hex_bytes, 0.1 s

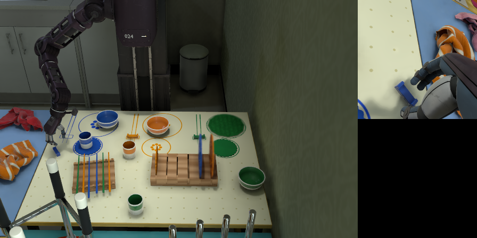R -513 1103 1290, 13 98 14, -65 19 -73, 34, tips 13 16 105, 20 63 106, 5 63 105, -8 34 56, -18 33 50. Base. Camera 1177, 0 61 79, 100 -1 0

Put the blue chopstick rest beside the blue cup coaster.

7E184C82977180D8C99E27FF7C980780281C8068008158087F47FF809800800800800800800
